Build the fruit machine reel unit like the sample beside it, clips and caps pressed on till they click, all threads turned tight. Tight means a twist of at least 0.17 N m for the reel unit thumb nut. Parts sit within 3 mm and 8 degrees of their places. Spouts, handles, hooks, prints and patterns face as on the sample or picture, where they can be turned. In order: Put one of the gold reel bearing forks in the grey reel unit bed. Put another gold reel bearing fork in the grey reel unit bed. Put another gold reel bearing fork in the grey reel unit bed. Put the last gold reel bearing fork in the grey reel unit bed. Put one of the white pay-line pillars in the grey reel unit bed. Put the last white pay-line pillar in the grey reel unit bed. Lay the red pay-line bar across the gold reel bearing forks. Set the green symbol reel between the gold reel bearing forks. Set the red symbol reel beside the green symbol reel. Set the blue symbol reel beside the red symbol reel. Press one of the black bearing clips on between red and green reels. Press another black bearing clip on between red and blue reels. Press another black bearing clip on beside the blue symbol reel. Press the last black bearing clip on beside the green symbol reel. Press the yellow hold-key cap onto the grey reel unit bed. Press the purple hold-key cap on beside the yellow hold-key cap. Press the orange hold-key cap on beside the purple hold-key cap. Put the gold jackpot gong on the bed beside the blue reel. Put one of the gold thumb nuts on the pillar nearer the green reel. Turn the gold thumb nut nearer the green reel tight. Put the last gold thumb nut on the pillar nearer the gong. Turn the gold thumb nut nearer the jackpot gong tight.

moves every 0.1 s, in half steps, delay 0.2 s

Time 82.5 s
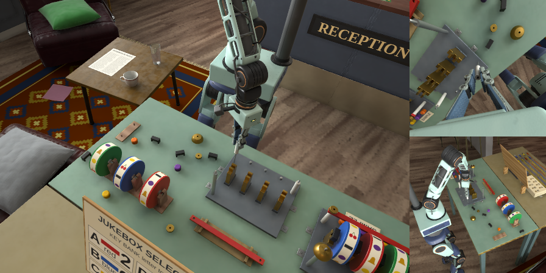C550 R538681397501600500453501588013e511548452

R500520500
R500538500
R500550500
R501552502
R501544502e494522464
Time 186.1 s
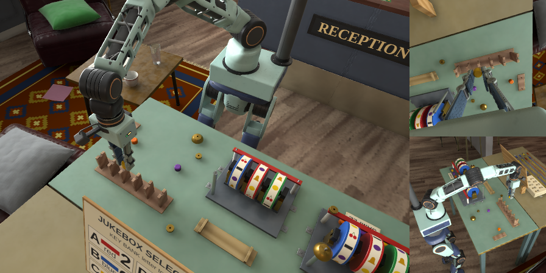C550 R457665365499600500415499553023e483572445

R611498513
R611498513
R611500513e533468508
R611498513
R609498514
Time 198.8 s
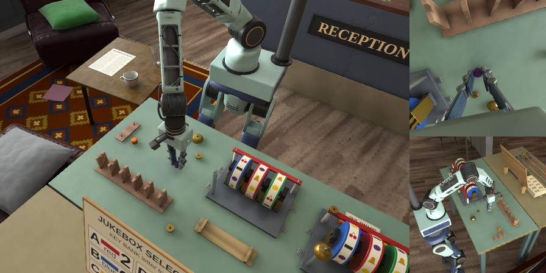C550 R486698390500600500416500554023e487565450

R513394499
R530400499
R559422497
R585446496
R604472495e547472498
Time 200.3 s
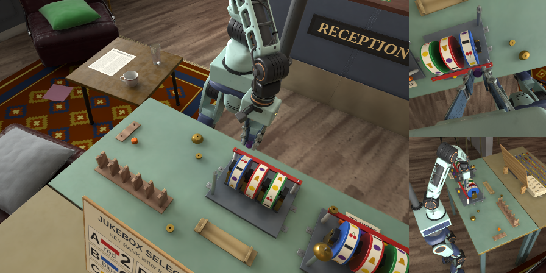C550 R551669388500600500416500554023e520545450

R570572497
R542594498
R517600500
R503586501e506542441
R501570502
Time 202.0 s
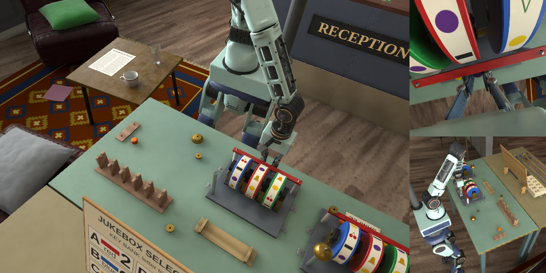C550 R567701388501600501416500554023e528561422

R500508500
R500510500
R500512500
R500510500
hold
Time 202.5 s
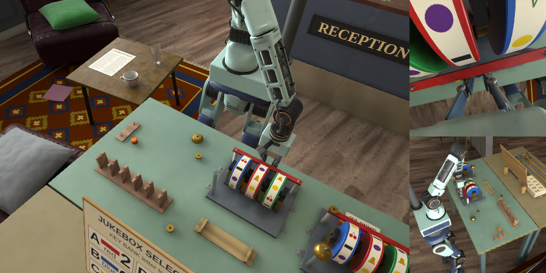C550 R567704388501600500416500554023e529562420

hold
R500506500
R500508500
R500514500
R500520500
R501524502
R501530502
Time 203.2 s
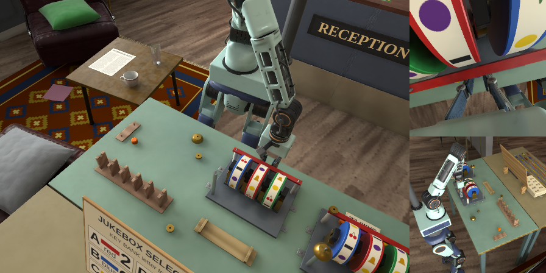C550 R567705387501600500416500554023e529563419

hold
R501526502502500499500
R501518502
R501510502
hold
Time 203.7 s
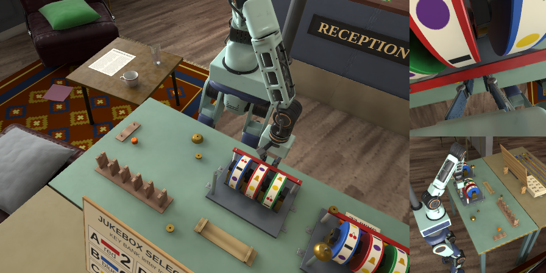C550 R567705387501600500416501554023e530563419

R501508502
hold
hold
R500504500
R500502500
R500500500
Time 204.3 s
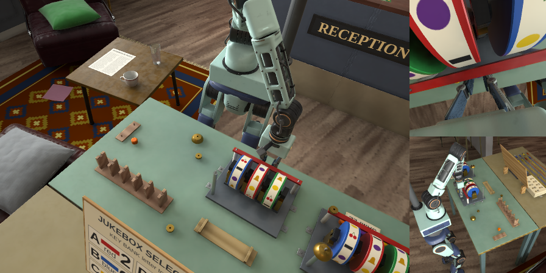C550 R567705387500600500416500554022e530563419

R500498500
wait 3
R500498500500500500510
R500500500500500500508
R501500502
hold
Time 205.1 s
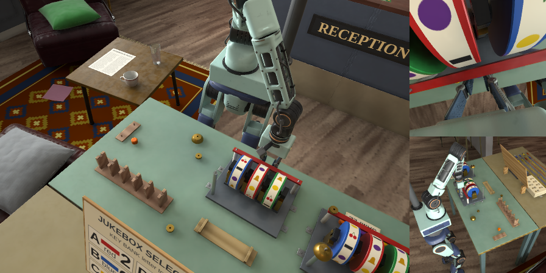C550 R567705387500600500416500554032e530563419

R500498500
R500488500
R500472500
R500446500e479474534
R496424500
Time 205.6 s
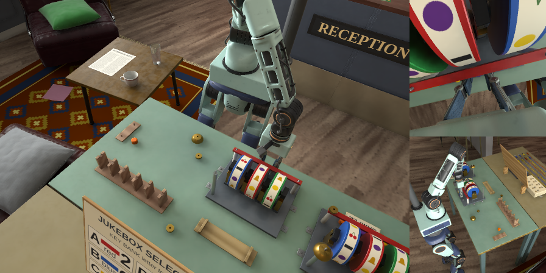C550 R567702388500600500416500554031e529561421

R484410502500496500500
R467410509500490500511
R438430517502480499500
R412458523502474499500e448476569
R398484524502470499500
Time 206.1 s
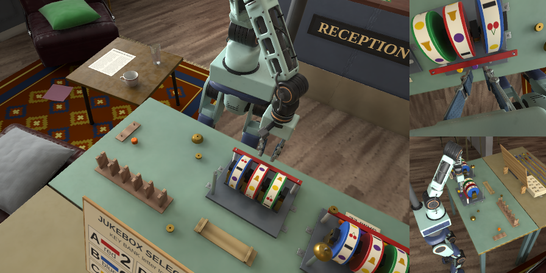C550 R560681390500600500412500547038e522550439

R397498527500468500500
R397502527500468500500
R397502527500468500500e451502550
R395504528500468500500e449508551
R397504527500470500500e454510551
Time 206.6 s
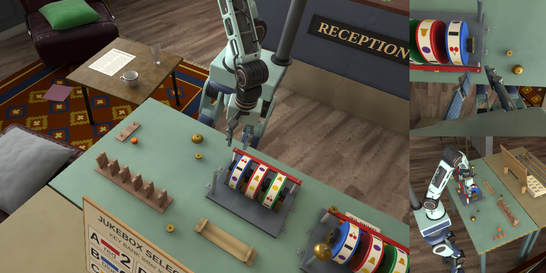C550 R532679397501600500402501520042e508548455

R399502528501470502500e456510550
R395504528499468503500
R392504527499468503500
R397504527501468502500
R398502526501468502500e456526550
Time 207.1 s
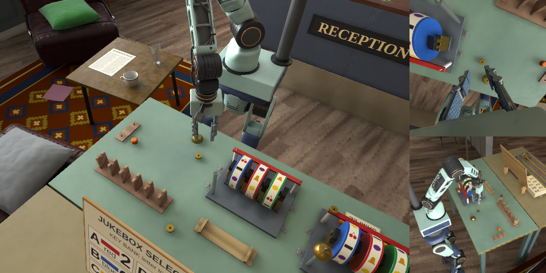C550 R503680405501600500400501491042e495551469

R397502527498468501500
R393504528498468501500
R397504527501470502500
R397504527501468502500
R395504528501468502500e460540540
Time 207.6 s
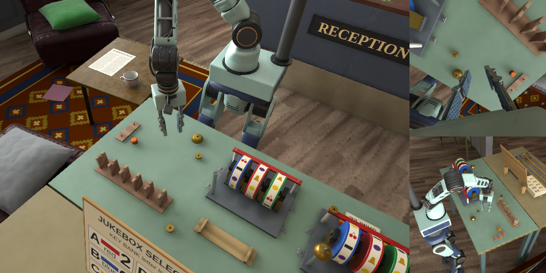C550 R475680412501600500407501462042e483559483

R395510528499468503500
R400520525499470503500
R412542523501474502500
R430562518501478502500
R458568508499486503500e466552501
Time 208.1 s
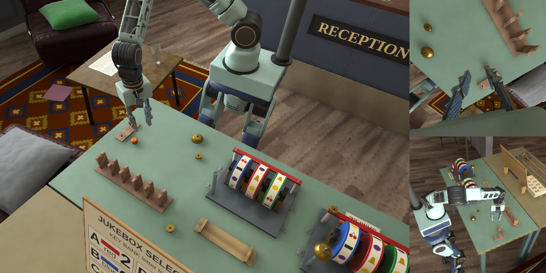C550 R448685420501600501422501438042e473572491

R482562503499494503500
R497542499
R502526499
R502510499
hold
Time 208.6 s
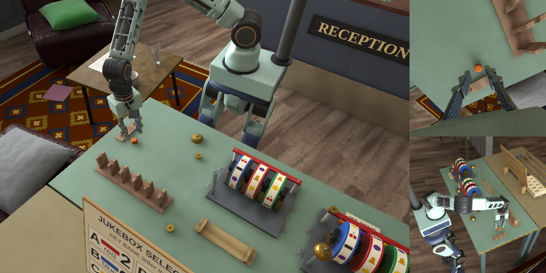C550 R442699422500600501426501433042e467581490

hold
hold
R500500500
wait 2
R499510498499498498500
R499520498
R497532499
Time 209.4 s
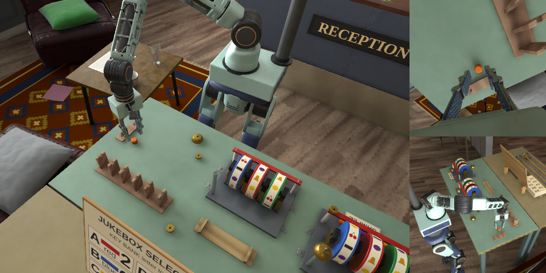C550 R442699421500600500426500433042e466582490

R497534499
R500530500
R502520499
R500508500
hold
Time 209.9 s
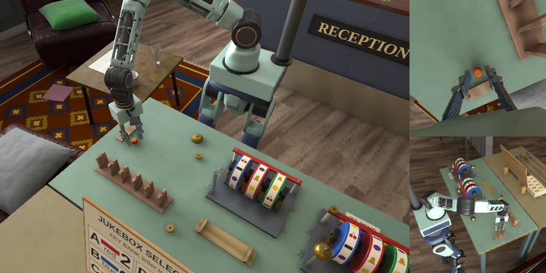C550 R441707421501600500426501432042e464586488

R500500500500500500460
R500500500500500500460
R500500500500500500460
hold
hold
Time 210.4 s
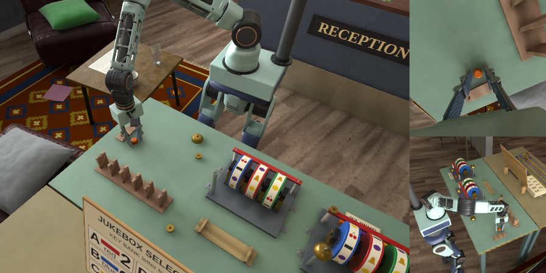C550 R441708421501600500426501432024e464586488

hold
hold
hold
R500490500
R500476500
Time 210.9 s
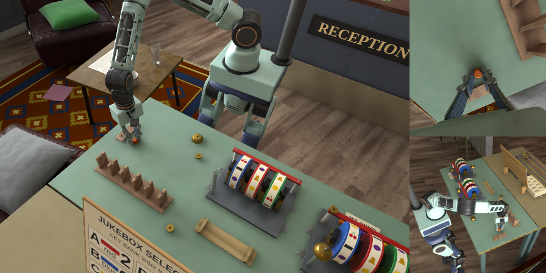C550 R441708421501600500426501432023e464586488

R504458500e512478513
R514442498500504500500e519468514
R544440491500516500500e528452504
R573448483502524499500e533444491
R591464478502530499500
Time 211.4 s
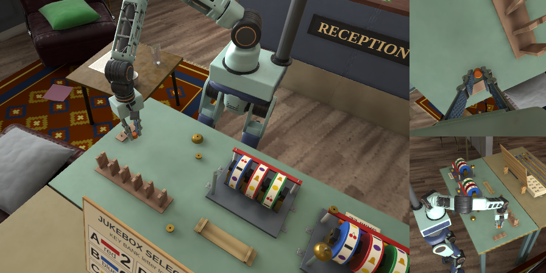C550 R446696420500600500423500436023e468578490

R601476476501534497500
R601482478501534497500
R603484478499534498500e537458468
R601486478499534498500
R604486479499536498500
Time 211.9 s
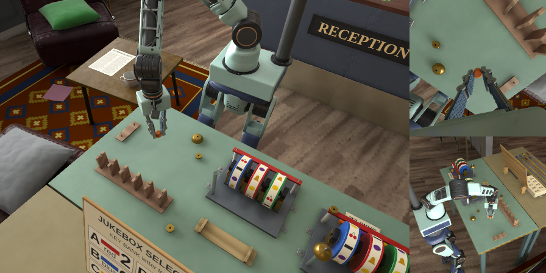C550 R472689414500600500407500462023e479564482

R603484478501534497500
R603484478501534497500e542468459
R601486478501534497500e543472461
R603486478499536498500e548472459
R601484478499534498500
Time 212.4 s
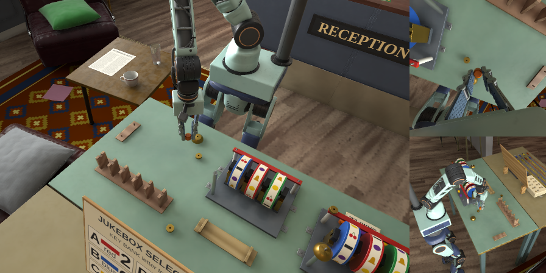C550 R500685408500600500400500494023e492553470

R601484476499534498500
R601486477499534498500
R602486476499534498500
R603486478501534497500e547488462
R601490478501536497500e543494461
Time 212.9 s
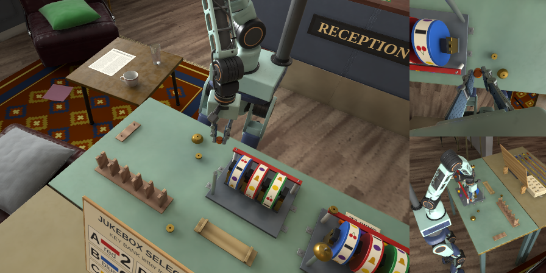C550 R528681401500600499403500526023e508546458

R599502479499536498500e543500452
R593518480499532498500
R566550486499522498500
R532580494500510500500
R510580498
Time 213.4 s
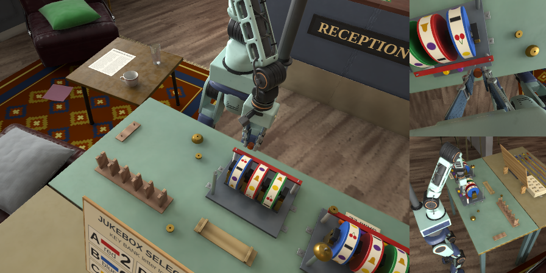C550 R553685396500600499415501552023e519548443

R504564500e507532448
R501540502
R498524501
hold
R500502500
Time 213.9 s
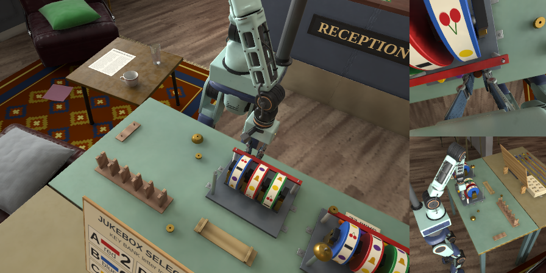C550 R554700396500600498415501553023e522556430

hold
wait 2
R498504501
R497508499
R499508498
R500508500
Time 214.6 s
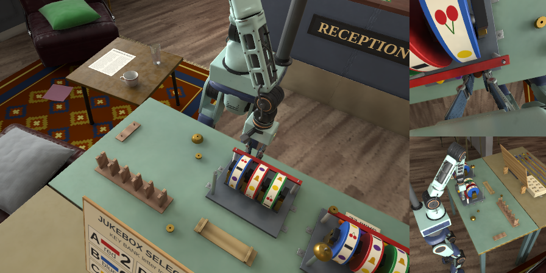C550 R554701396500600498415501553023e522556429

R500508500
R500508500
R500512500
R500514500
hold
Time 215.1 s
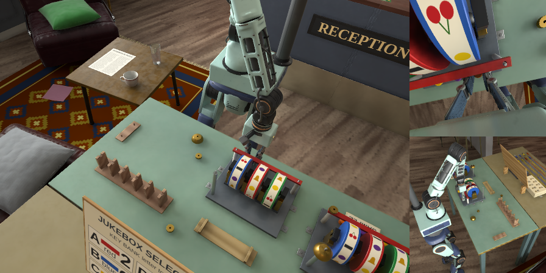C550 R554703396500600498415501553023e523558427

R500502500
hold
hold
R500506500
R500510500
R500516500
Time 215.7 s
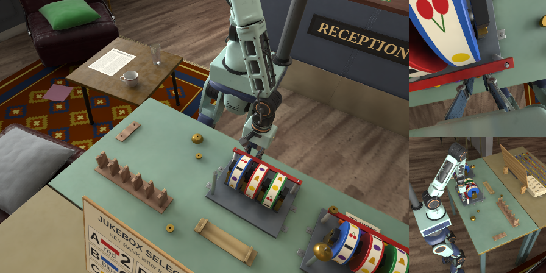C550 R554705396500600498415501553023e523558426

R500522500
R500526500
R500530500
R500532500
R500526500
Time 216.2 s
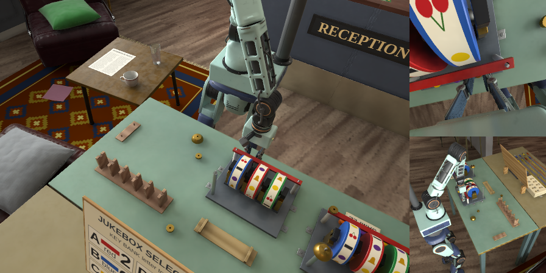C550 R554705396500600498415501553023e524559425

R500516500
R500508500
hold
hold
R500504500
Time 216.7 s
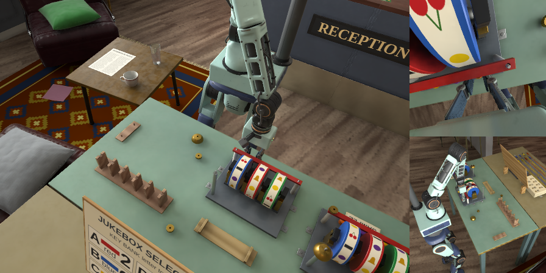C550 R554706396500600498415501553023e524559425

R500500500502502499510
R500500500502502499509
R500500500499500498500
hold
R500500500500500500500
R500490500
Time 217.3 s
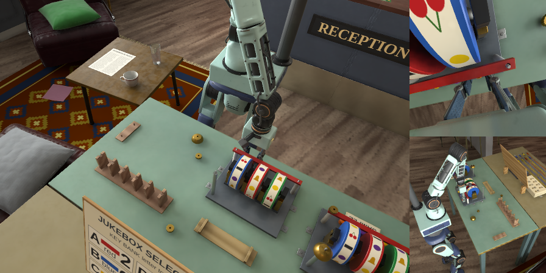C550 R554706396501600498416502554032e524559426

R500478500501500502500
R500472500
R500476500
R500486500
hold
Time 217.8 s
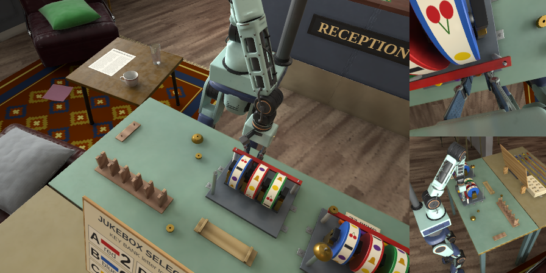C550 R554701396500600498416501554032e523556430

hold
R500500500500500500468
R500500500
hold
hold
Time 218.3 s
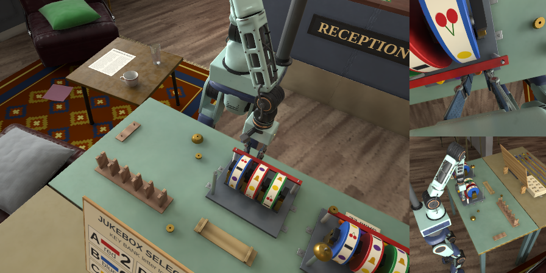C550 R554700396500600498416501554024e523555430

hold
hold
R500502500
R500506500
R500510500
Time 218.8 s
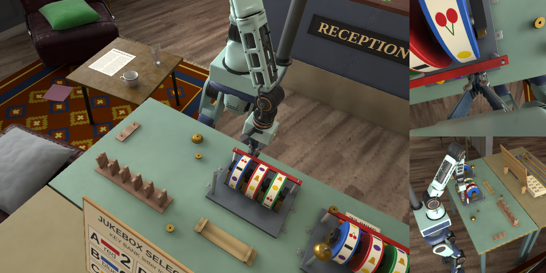C550 R554700396500600498416501554000e523555430

R500518500
R500524500e501516480
R502524499
R500534500502500499500
hold
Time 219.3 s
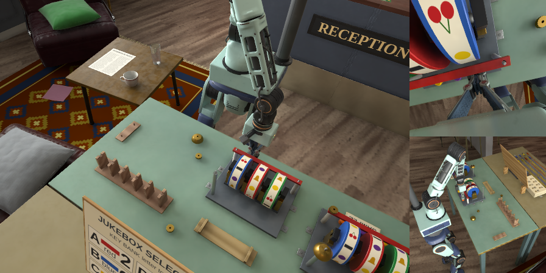C550 R554702396499600498416501554000e523557428

hold
R500524500
R500514500
R502504499
R502494499
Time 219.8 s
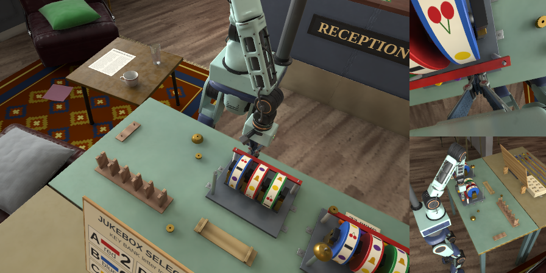C550 R554702396500600499416500554000e522557428

R502488499
R500488500
hold
R499498498500500500532
R500498500
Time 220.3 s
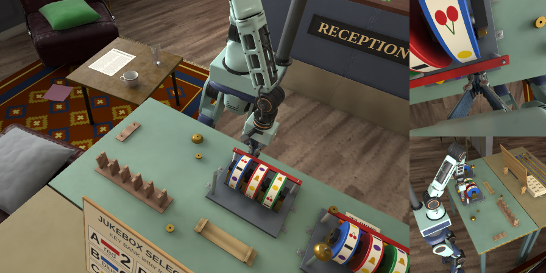C550 R554700396500600499416500554000e522556430

hold
hold
hold
hold
R500502500
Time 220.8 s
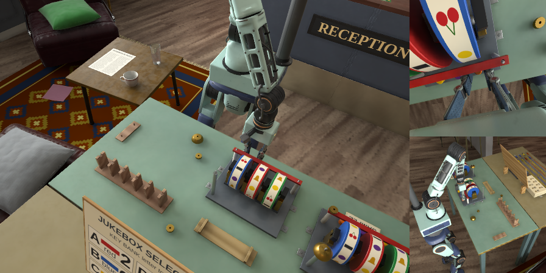C550 R554700396500600499416500554032e522556430

R500510500
R500518500
R500520500
R500518500
R500512500
hold
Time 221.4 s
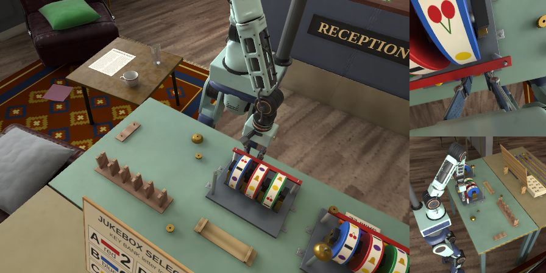C550 R554703396500600499416500554032e523558427

hold
R500500500500500500468
hold
hold
hold
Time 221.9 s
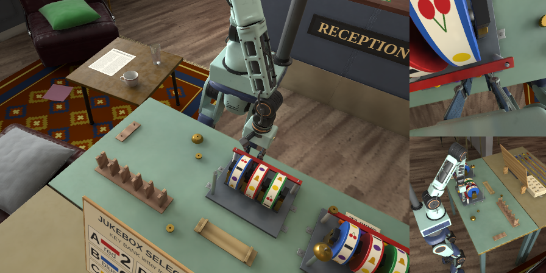C550 R554704396500600499416500554025e523558426

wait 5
R500502500
R500500500
hold
R500498500
hold
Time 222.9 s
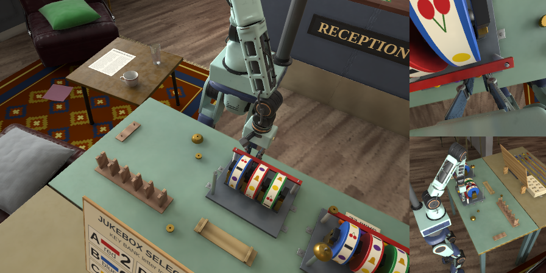C550 R554704396500600499416500554023e523558426

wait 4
R500496500
hold
hold
R500498500
R500498500500500500515
hold
hold
hold
R500498500
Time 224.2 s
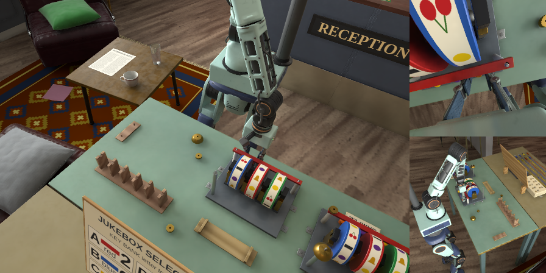C550 R554704396500600499416500554038e523558427

R500488500
R500474500
R500448500
R498422501e482460563
R493406503e483454580
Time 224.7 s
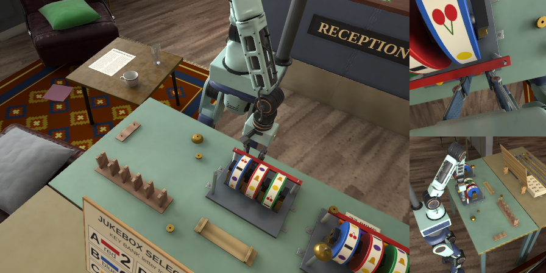C550 R554698396500600499416500554038e522555431

R480406510500500500528e491454590
R453438528e490462586
R424472546
R409500557
R410512556
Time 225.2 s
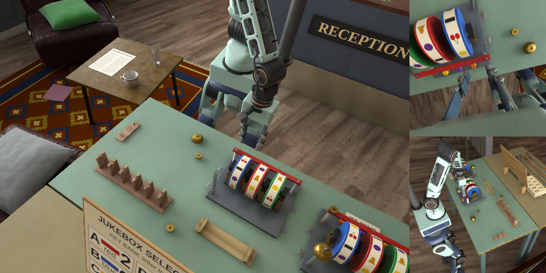C550 R544679401500600498416500554059e519543454

R410516556
R409516557502502499500e472500544
R408518555e469504541
R410522556e469506534
R417534551e463512519
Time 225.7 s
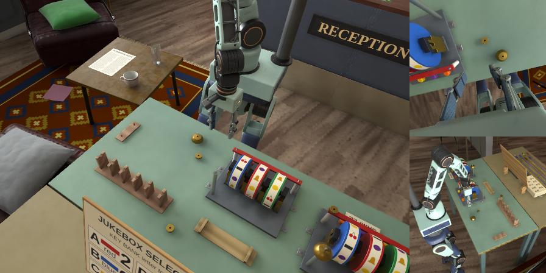C550 R519684417501600499416501554066e513542468

R426546545e455522505
R448554532
R474552517
R491538506
R498522501
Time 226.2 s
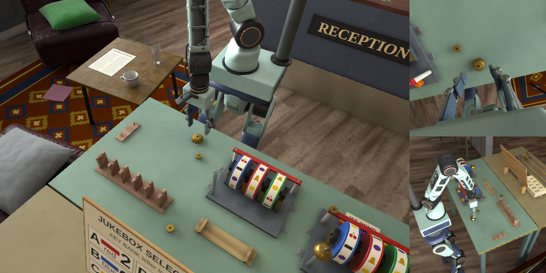C550 R503696427501600499416501554066e501548467

R500510500
hold
hold
hold
hold
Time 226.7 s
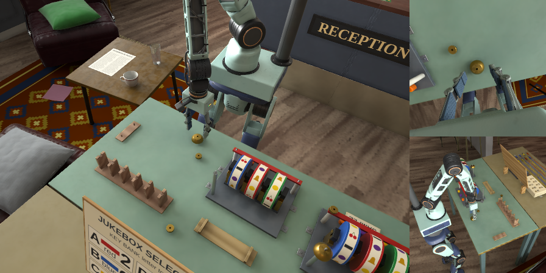C550 R503699427500600500416500554066e500549464

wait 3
R499502498
hold
R500500500
R501500502502500499500
R500502500
R501510497
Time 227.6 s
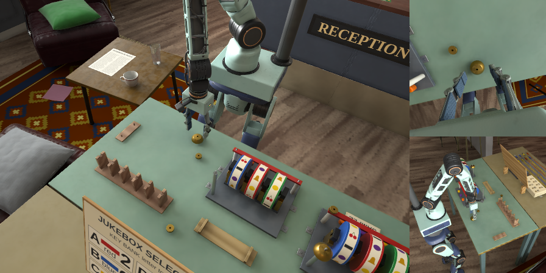C550 R503699427500600500416500554066e500550463

R501520497500498500500
R501534497
R501540497
R502532499
R500522500
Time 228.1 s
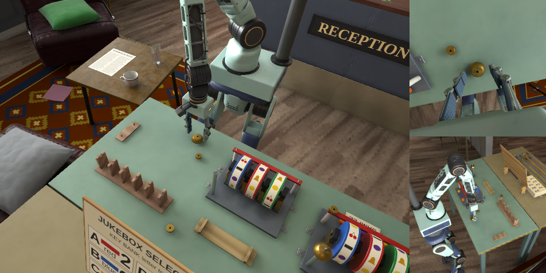C550 R503706426501600500415500553066e498554456

R500510500
hold
hold
R501500502500500500460
R500500500500500500460
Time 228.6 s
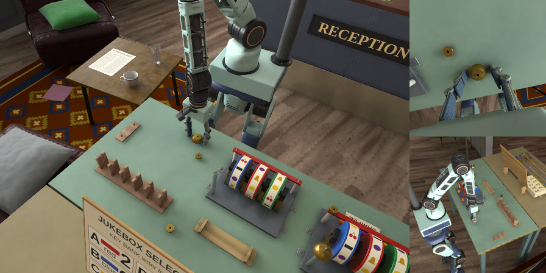C550 R503709426500600500416500554066e498555452

R500500500500500500460
R500500500500500500460e493502503
R500500500500500500460
R500500500500500500490
R500500500500500500490
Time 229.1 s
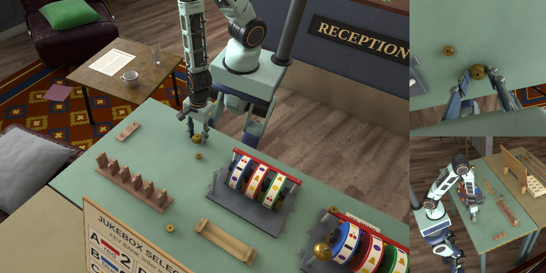C550 R503709426500600500416500554047e497555452

R500500500500500500490
hold
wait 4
R499490498
R499476498
R500454496
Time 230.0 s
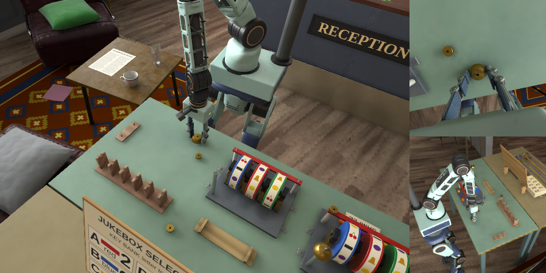C550 R503708426500600500415500553047e497555453

R503438486
R508426460
R513428436
R519434419
R522442411
